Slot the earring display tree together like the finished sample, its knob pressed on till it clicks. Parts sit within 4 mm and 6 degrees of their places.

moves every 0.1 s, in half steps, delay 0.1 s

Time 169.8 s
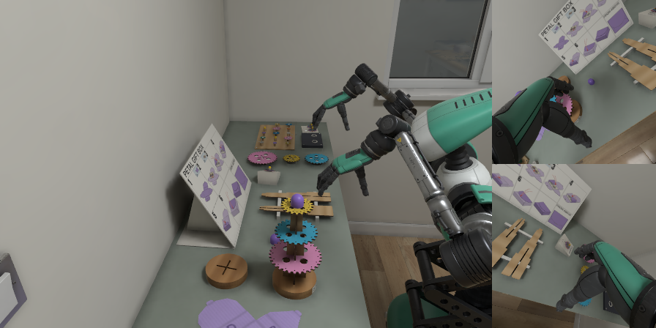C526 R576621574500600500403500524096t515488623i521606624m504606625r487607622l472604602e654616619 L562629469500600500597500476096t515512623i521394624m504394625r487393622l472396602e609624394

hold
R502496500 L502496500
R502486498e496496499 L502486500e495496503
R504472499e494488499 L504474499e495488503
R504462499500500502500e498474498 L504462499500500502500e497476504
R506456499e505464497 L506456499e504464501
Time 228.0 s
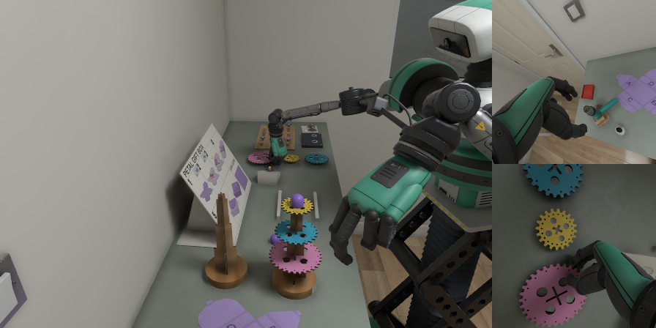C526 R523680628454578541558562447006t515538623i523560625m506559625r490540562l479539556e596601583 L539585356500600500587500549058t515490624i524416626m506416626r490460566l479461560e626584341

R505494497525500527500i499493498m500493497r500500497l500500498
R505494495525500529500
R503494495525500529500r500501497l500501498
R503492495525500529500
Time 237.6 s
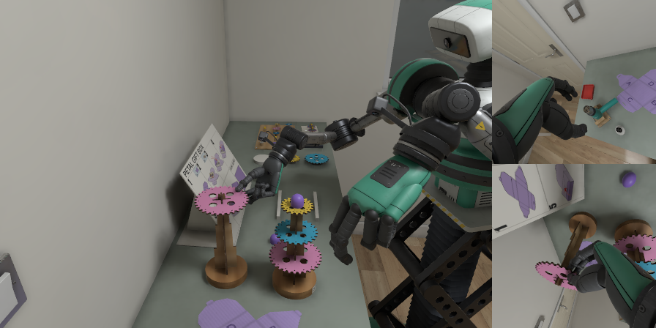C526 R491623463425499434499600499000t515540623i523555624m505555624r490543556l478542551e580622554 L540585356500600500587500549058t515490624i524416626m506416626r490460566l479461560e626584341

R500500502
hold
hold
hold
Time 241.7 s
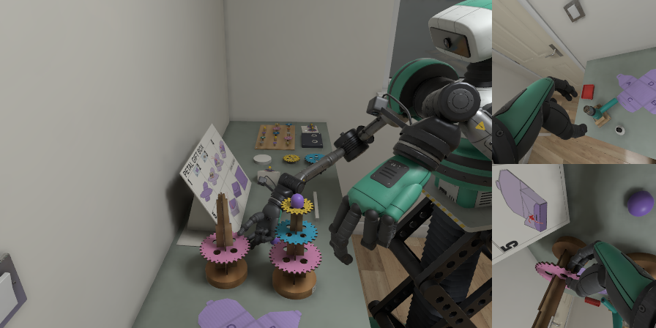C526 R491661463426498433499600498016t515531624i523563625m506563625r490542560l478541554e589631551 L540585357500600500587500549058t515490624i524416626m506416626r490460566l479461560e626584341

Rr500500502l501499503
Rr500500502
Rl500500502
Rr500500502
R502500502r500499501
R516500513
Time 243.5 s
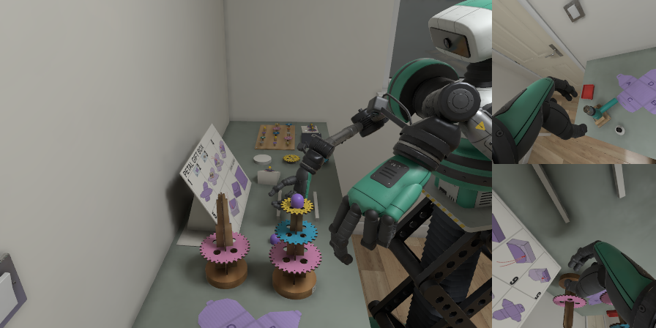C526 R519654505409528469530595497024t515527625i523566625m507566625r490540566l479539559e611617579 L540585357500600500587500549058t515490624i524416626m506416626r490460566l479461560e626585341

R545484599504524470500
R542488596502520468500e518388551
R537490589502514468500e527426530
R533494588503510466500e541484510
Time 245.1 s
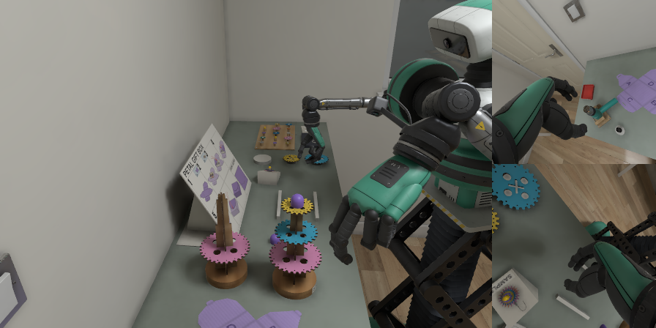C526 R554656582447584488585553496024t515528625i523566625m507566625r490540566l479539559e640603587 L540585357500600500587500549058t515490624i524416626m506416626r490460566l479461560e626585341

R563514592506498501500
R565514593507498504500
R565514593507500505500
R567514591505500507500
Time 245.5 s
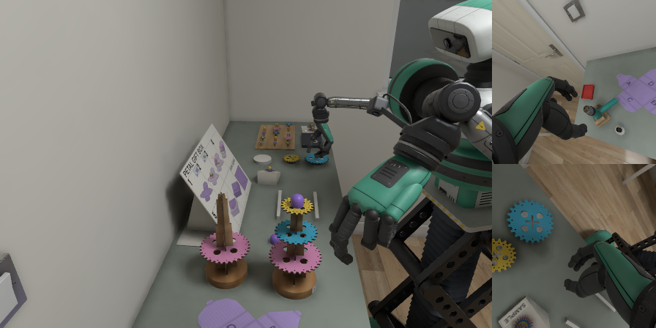C526 R566659601446583490584554499024t515528625i523566625m507566625r490540566l479539559e651605583 L540585357500600500587500549058t515490624i524416626m506416626r490460566l479461560e626585341

R566516589507498505500e534516474
R564518588507498505500e525518476
R562520588507498505500e518512483
R558530579506500501500e507516487
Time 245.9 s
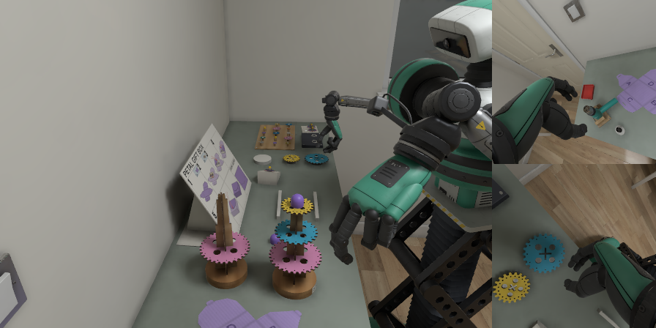C526 R579662619442581492581558502024t515528625i523566625m507566625r490540566l479539559e658607579 L540585357500600500587500549058t515490624i524416626m506416626r490460566l479461560e626585341

R545546562506502499500e496526487
R527552536505504497500e492524490
R511544516
R500526502502502498500
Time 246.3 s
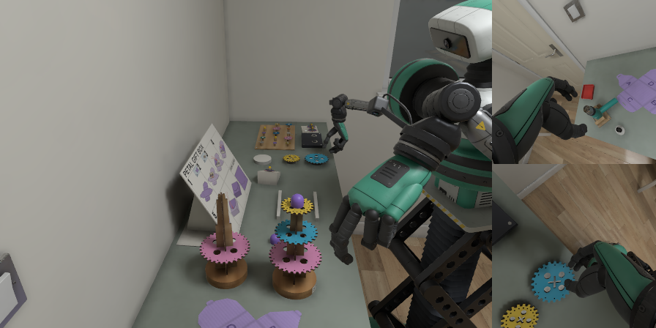C526 R589670632442581495581559504024t515528625i523566625m507566625r490540566l479539559e659611576 L540585357500600500587500549058t515490624i524416626m506416626r490460566l479461560e626585341

R498512500
hold
hold
hold
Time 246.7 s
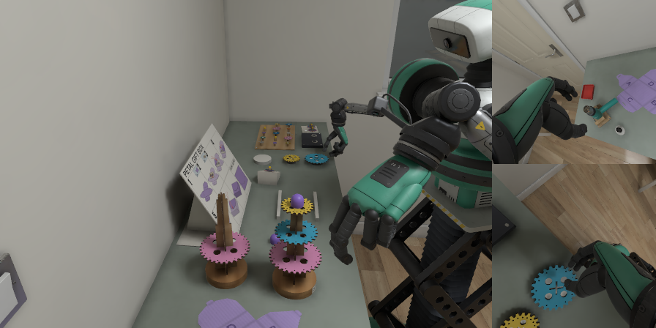C526 R589673632442581497581558504024t515528625i523566625m507566625r490540566l479539559e658611576 L540585357500600500587500549058t515490624i524416626m506416626r490460566l479461560e626585341

R500510498
R500522498
R500530500
R496530501
R490524500
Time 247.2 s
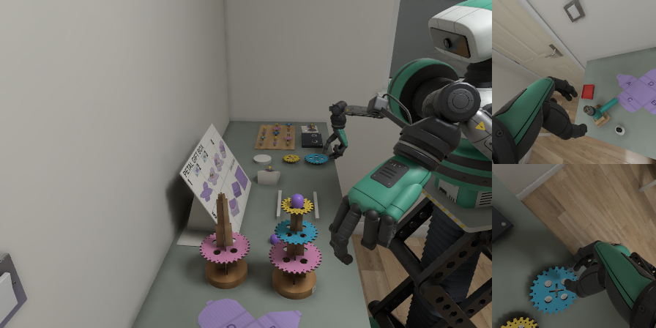C526 R589677632442581496581558503024t515528625i523566625m507566625r490540566l479539559e658612576 L540585357500600500587500549058t515490624i524416626m506416626r490460566l479461560e626585341

R488516500
R486506499
R488502500
hold
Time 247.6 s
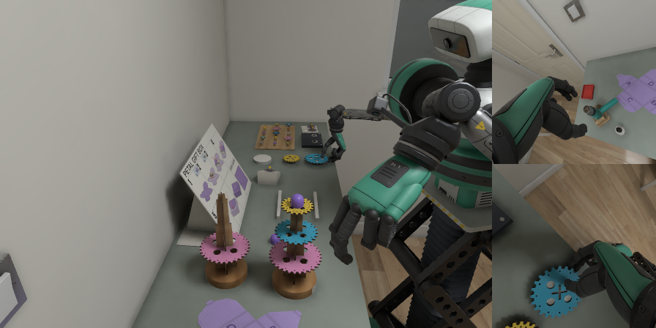C526 R587681632442581497581558504023t515528625i523566625m507565625r490540566l479539559e655613576 L540585357500600500587500549058t515490624i524416626m506416626r490460566l479461560e626585341

hold
R500500500
Rt500507500i500495500m500495500
hold
Rt500507500m500495500
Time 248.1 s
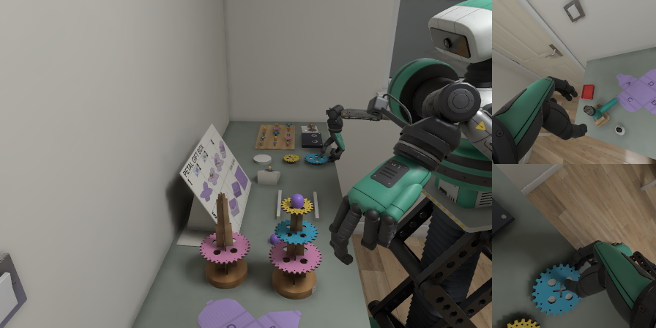C526 R586681632442582496581558504022t515528625i523565625m507565625r490540566l479539559e655613577 L540585357500600500587500549058t515490624i524416626m506416626r490460566l479461560e626585341

Rt500501500i500495500m500495500
Rt500505498i500498499m500498499
Rt501512496i499495498m499496498r500501498l500501498
Rt502519493i499494497m499495496r500500497l501500497
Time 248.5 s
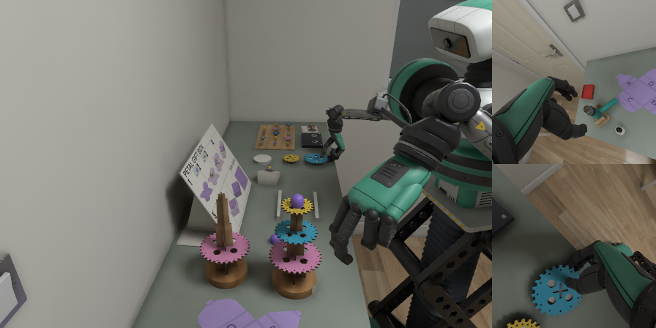C526 R586681632442581497581558503013t515532625i524561626m507560626r490540566l479539559e655613577 L540585357500600500587500549058t515490624i524416626m506416626r490460566l479461560e626585341

Ri499493498m499493497l501501497
R502500500499500504500i499492498m500493497r500500497l501501497
R504498499499500516500t502513496r500500497
R506498499499500526500i499492497l500500498
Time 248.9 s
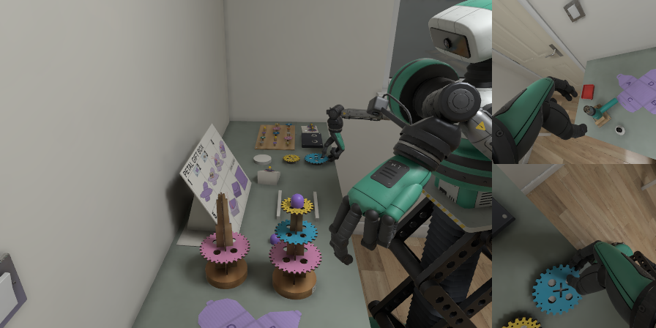C526 R586680632441581496580559503007t515538623i523561625m506560625r490540563l479540556e655613576 L540585356500600500587500549058t515490624i524416626m506416626r490460566l479461560e626585341

R506496499497500534500r500500497l500500498
R506494501498500538500i499493498m499493497l500500498
R506494501498500540500e521532455
R504492501498500540500t501511496r500501498l500501498
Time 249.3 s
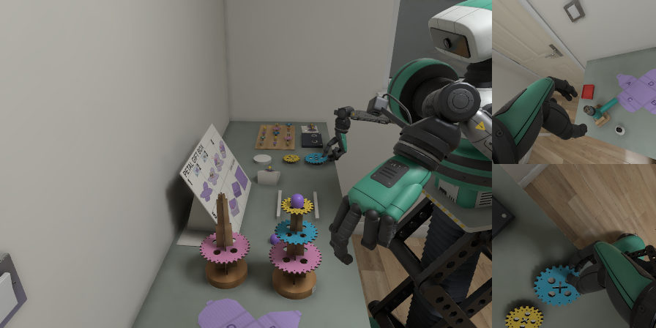C526 R586679632425566495566575502002t516540623i523557624m506557624r490540559l479540554e661617570 L540585357500600500587500549058t515490624i524416626m506416626r490460566l479461560e626585341

R504492501498500540500
R504486501498502538500
R504480501499502535500i499495498m500495498r499501499l500501499
R502480500499500524500
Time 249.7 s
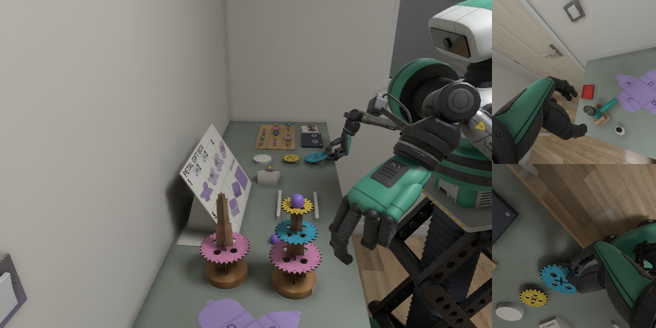C526 R586676632410543495543590501000t516541623i523556624m505555623r490541557l478541552e664623562 L540585357500600500587500549058t515490624i524416626m506416626r490460566l479461560e626585341

R502490500502500513500
Rt500511496r500501499
hold
hold
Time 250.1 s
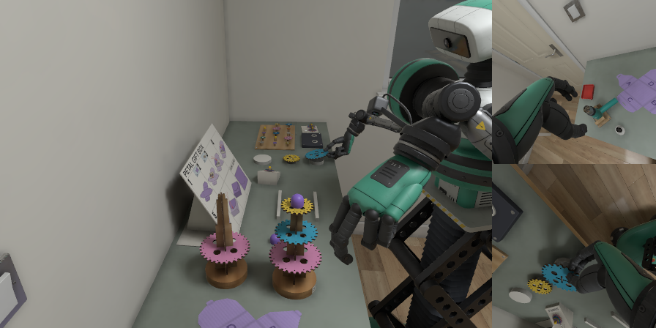C526 R587673632405532496532595501000t516541623i523556624m506555623r490542557l478542551e664625559 L540585357500600500587500549058t515490624i524416626m506416626r490460566l479461560e626585341

hold
hold
R498500498
hold
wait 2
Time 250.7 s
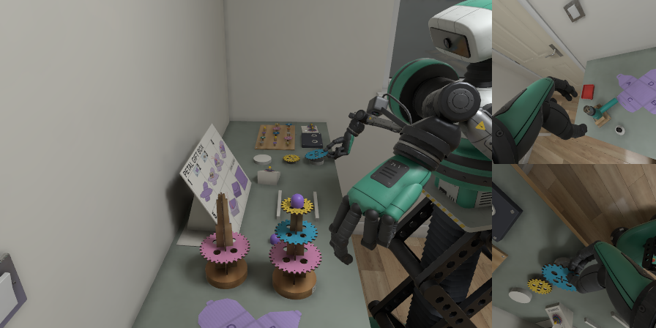C526 R586673632405532495532595501000t516541623i523556624m506555623r490542556l478542551e664625559 L540585357500600500587500549058t515490624i524416626m506416626r490460566l479461560e626585341

R500478500498498500500
R496456497500496500500
R479444473502492498500
R458448445506490499500t499511496i500494498r500501499
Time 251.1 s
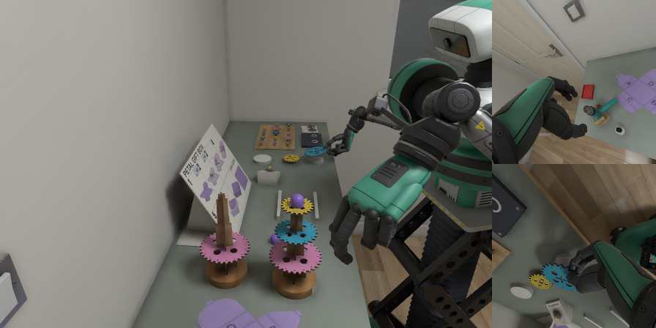C526 R586668632406532494532595502000t516541623i523556624m506555623r490542556l478542551e665623560 L540585357500600500587500549058t515490624i524416626m506416626r490460566l479461560e626585341

R442460423506488499500e513508478
R435468416508490500500e507512475
R434478411508492500500e503514476
R432478411508492502500
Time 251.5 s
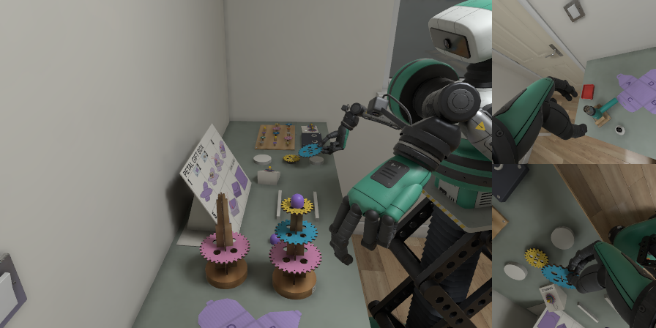C526 R574660616407534489533594509000t515540623i524555624m506555624r490543556l478542551e668624556 L540585356500600500587500549058t515490624i524416626m506416626r490460566l479461560e626585341

R432482411506492501500
R432480411506490501500
R434480411506490499500
R434478411504490499500
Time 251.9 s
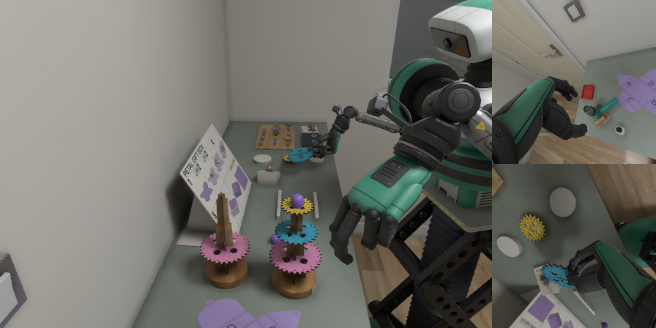C526 R561657598407534486532593515000t515540623i524555624m506555624r490543556l478542551e668626554 L540585357500600500587500549058t515490624i524416626m506416626r490460566l479461560e626585341

R434476411502490498500
R434474411500488498500
R436472414498486498500e454514523
R436470414498486498500e445514530
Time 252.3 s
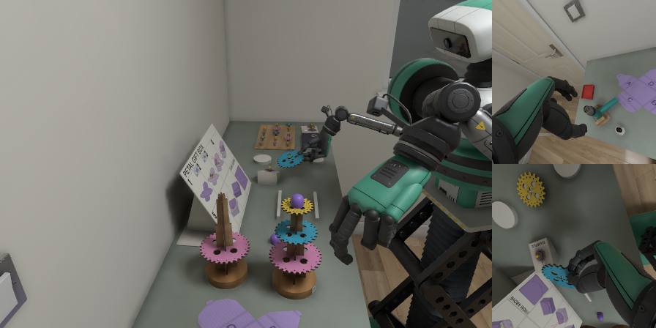C526 R548652580409536480532593519000t515540623i524555624m506555624r490543556l478542551e663627557 L540585357500600500587500549058t515490624i524416626m506416626r490460566l479461560e626585341

R436466414496486497500
R438464414495484495500
R437460416491482494500
R439460416489480494500
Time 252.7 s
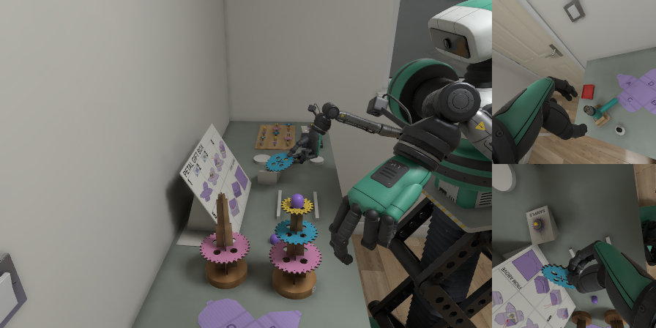C526 R536645562413538470533592520000t515540623i524555624m506555624r490543556l478542551e651630564 L540585356500600500587500549058t515490624i524416626m506416626r490460566l479461560e625585341

R439458416487478493500
R441456417485478493500
R441454417487478493500e397486524
R444454415489478492500e395484516
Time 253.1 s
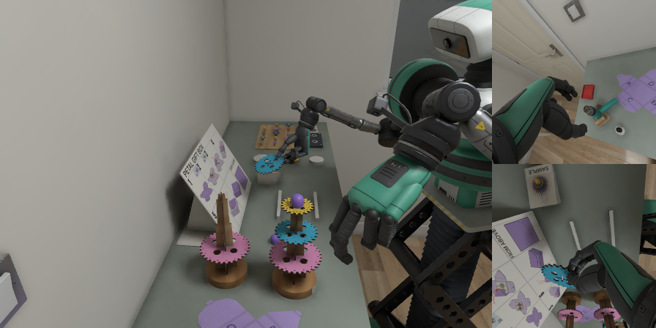C526 R524637544420538454535592517000t515540623i524555624m506555624r490543556l478542551e632628571 L540585357500600500587500549058t515490624i524416626m506416626r490460566l479461560e625585341

R444454413491480492500
R446454412495480495500
R449456410497480495500
R449456408498480498500e397482473
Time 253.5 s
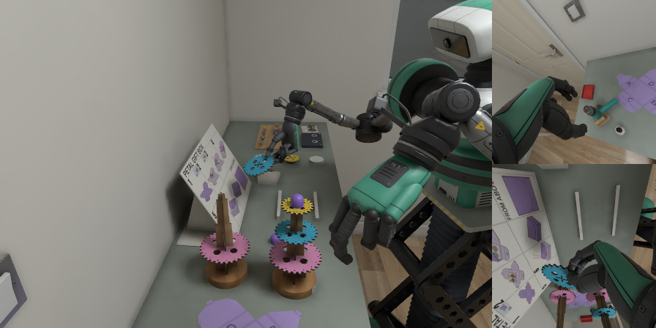C526 R513628526429540442537591518000t515540623i524555624m506555624r490543556l478542551e611624574 L540585357500600500587500549058t515490624i524416626m506416626r490460566l479461560e626585341

R449456408500480498500e396486457
R450456404502480498500e399484445
R452456405505482497500e402478439
R454458403506482499500e407464445
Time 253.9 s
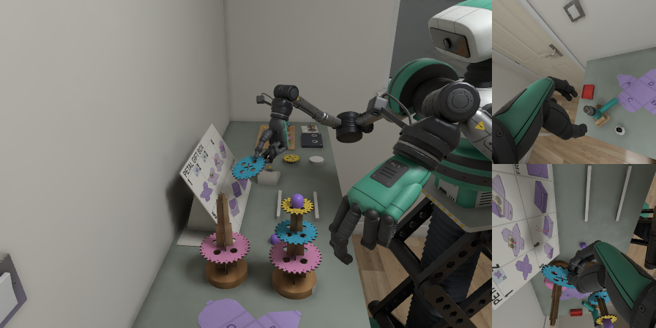C526 R504620507438542434536590524000t515540623i524555624m506555624r490543556l478542551e590620566 L540585357500600500587500549058t515490624i524416626m506416626r490460566l479461560e626585341

R454458403508482500500e413454448
R456458405508484500500
R456458403508484500500e424446432
R457460402510482500500e432438431
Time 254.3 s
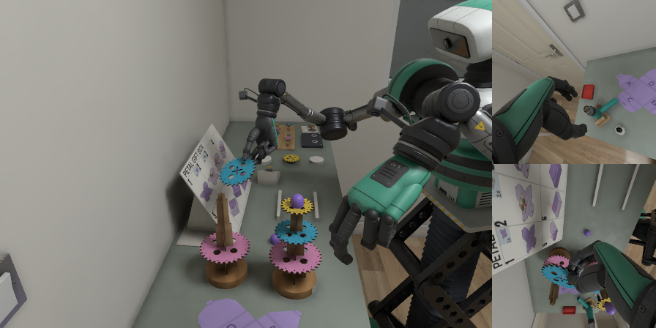C526 R495612488447547430534588533000t515540623i524555624m506555624r490543556l478542551e572612554 L540585357500600500587500549058t515490624i524416626m506416626r490460566l479461560e626585341

R455460401510482500500
R456466405510482500500
R460482412508480500500
R466500428508480500500
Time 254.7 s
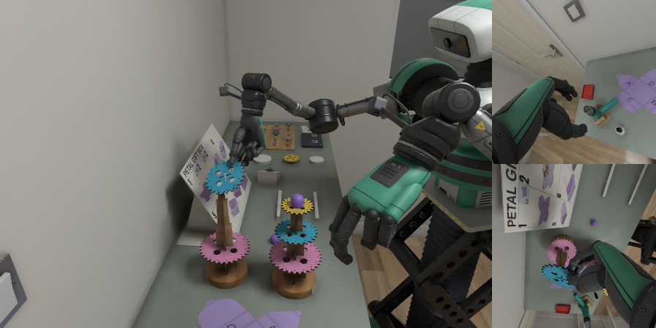C526 R487605468457553427530585544000t515540623i524555624m506555624r490543556l478542551e559599538 L540585356500600500587500549058t515490624i524416626m506416626r490460566l479461560e626585341

R478520457
R491530484500494500500
R500524500
Ri498494498
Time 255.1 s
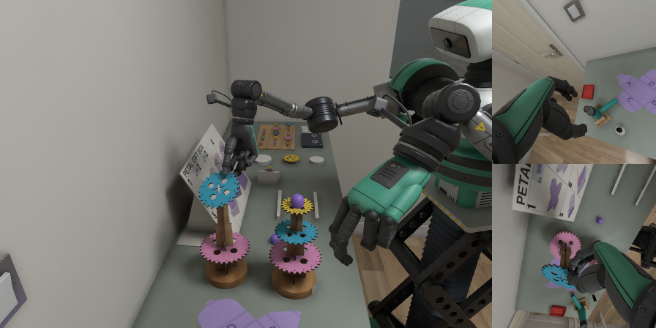C526 R483609460463555425526583549000t515540623i524555624m506555624r490543556l478542551e556594529 L540585356500600500587500549058t515490624i524416626m506416626r490460566l479461560e626585341

hold
hold
R500500500
R502504502496502499500
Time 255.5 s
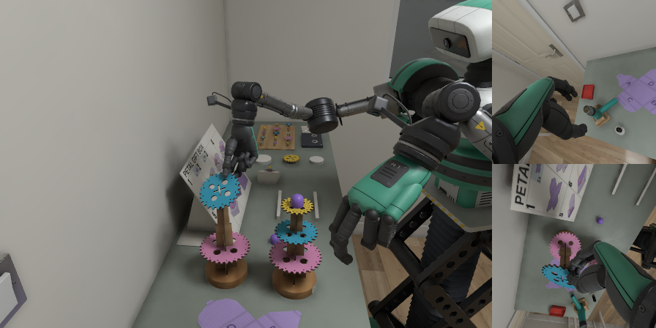C526 R483609460463555425526583548000t515540623i523555624m506555624r490543556l478542551e556595529 L540585356500600500587500549058t515490624i524416626m506416626r490460566l479461560e626585341

R501512504487506495500
R501516504485508495500
R501514504491506496500
R502508502
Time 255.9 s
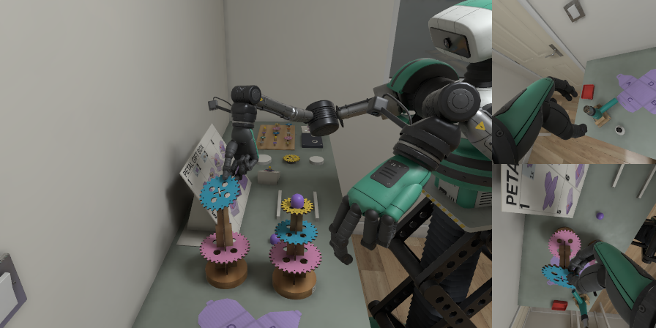C526 R483612461462550423530586541000t515540623i522555624m506555624r490543556l478542551e557598531 L540585357500600500587500549058t515490624i524416626m506416626r490460566l479461560e626585341

hold
hold
hold
hold
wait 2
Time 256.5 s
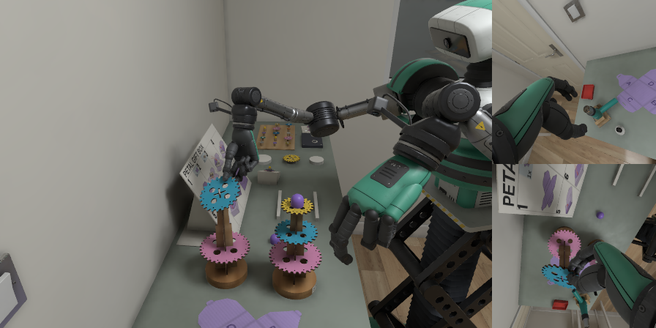C526 R483612461461550423531586541000t515540623i522555624m506555624r490543556l478542551e558599531 L540585357500600500587500549058t515490624i524416626m506416626r490460566l479461560e626585341

R502498500
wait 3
R503500505
R507500507
R507500507500500498500
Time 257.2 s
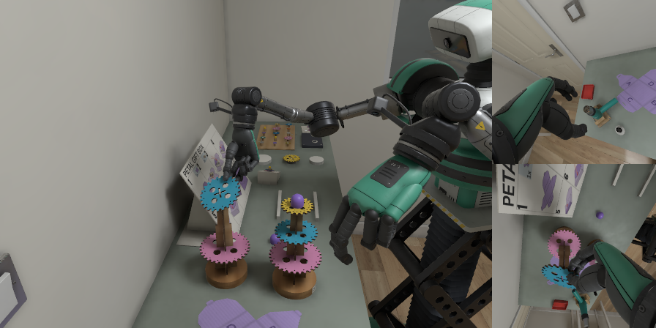C526 R484612461461550423530586541000t515540623i522555624m506555624r490543556l478542551e558599532 L540585356500600500587500549058t515490624i524416626m506416626r490460566l479461560e626585341

R505498503
R502498502
R499498504
R499500504
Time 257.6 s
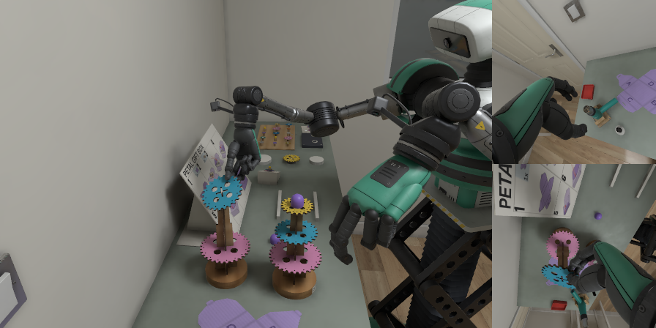C526 R485612462462551423531586541000t515540623i522555624m506555624r490543556l478542551e558599533 L540585357500600500587500549058t515490624i524416626m506416626r490460566l479461560e626585341

R502502502
hold
R500502500
hold
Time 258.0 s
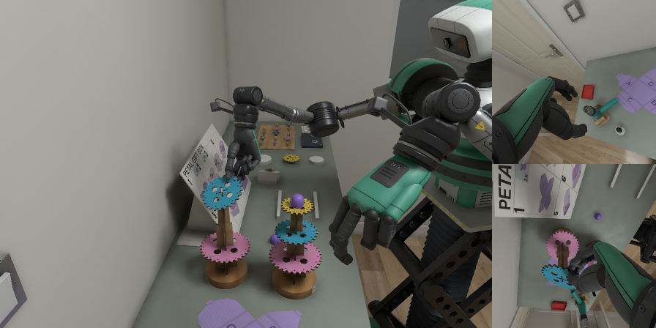C526 R485613463462551423531586541000t515540623i523555624m506555624r490543556l478542551e558600533 L540585357500600500587500549058t515490624i524416626m506416626r490460566l479461560e626585341

hold
hold
R504508503488500508500
R504516503478500518500
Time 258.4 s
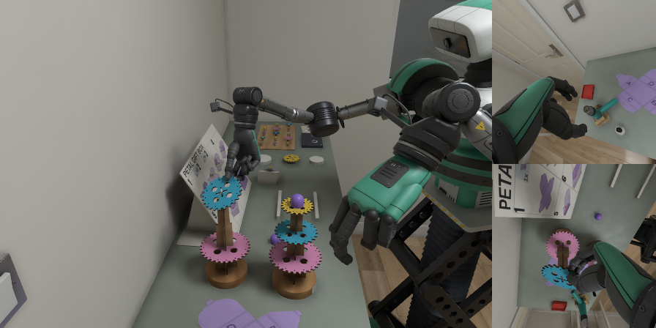C526 R485613463462551423531586541000t515540623i523555624m506555624r490543556l478542551e558600533 L540585356500600500587500549058t515490624i524416626m506416626r490460566l479461560e626585341

R505524507473500521500e539562540
R503520505473500523500
R502520502473498521500
R500518502474498519500
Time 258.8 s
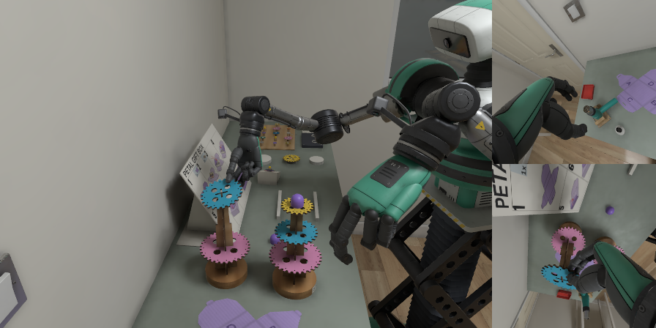C526 R485616463456532416520595526000t515540623i522555624m506555624r490543556l478542551e565610540 L540585357500600500587500549058t515490624i524416626m506416626r490460566l479461560e626585341

R502518500476500518500
R504520501480504516500
R504518501485504511500
R502516502490500508500
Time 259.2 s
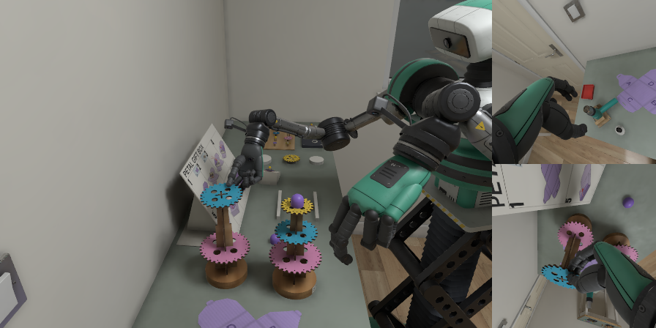C526 R485619463453513413507599510000t515540623i522555624m506555624r490543556l478542551e572618545 L540585356500600500587500549058t515490624i524416626m506416626r490460566l479461560e626585341

R500514502493496505500
R498514502495496503500
R500512500498500502500
R504510499498506502500
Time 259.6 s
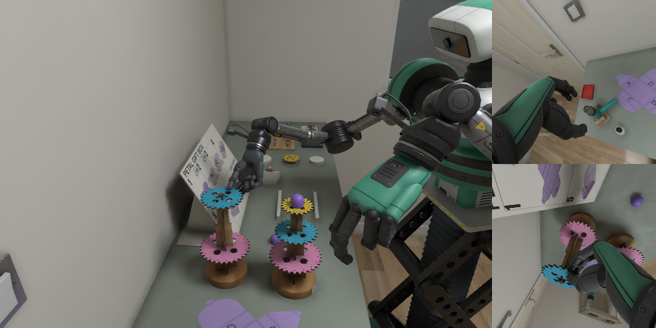C526 R485622463454506412503600505000t515540623i522555624m506555624r490543556l478542551e575621546 L540585357500600500587500549058t515490624i524416626m506416626r490460566l479461560e626585341

R504506499500504502500
R500504500500500500500
hold
R500502500500498500500
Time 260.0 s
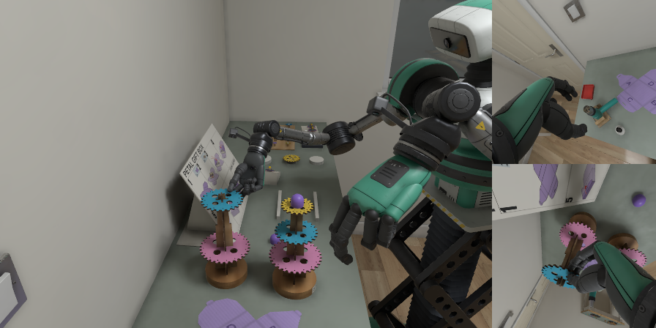C526 R485623463452505412502600504000t515540623i522555624m506555624r490543556l478542551e576622546 L540585357500600500587500549058t515490624i524416626m506416626r490460566l479461560e626585341

R500500500
hold
hold
R500508500498500500500
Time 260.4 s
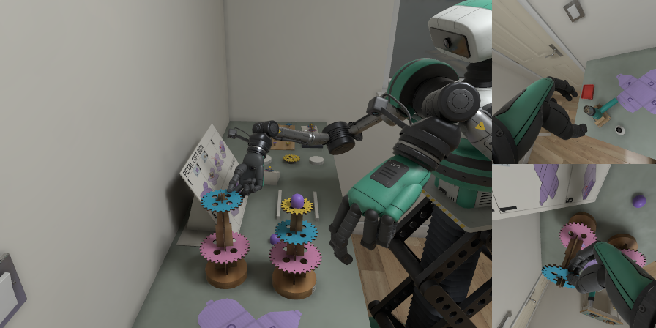C526 R485624463453505412502600504000t515540623i522555624m506555624r490543556l478542551e576622546 L540585357500600500587500549058t515490624i524416626m506416626r490460566l479461560e626585341

R500518500
R500536502
R500550502
R500560500
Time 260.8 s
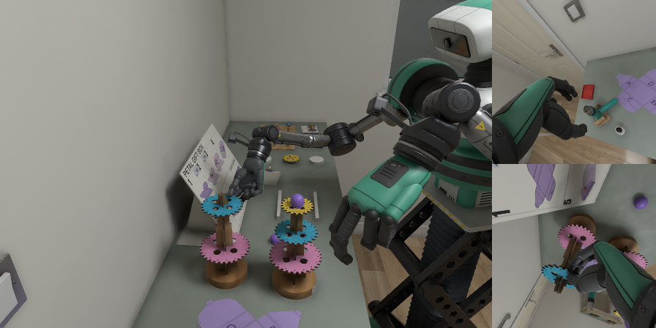C526 R485628463453504412503600503000t515540623i522555624m506555624r490543556l478542551e577623546 L540585356500600500587500549058t515490624i524416626m506416626r490460566l479461560e626585341

R502562500
R500550500
R502534500
R500518500
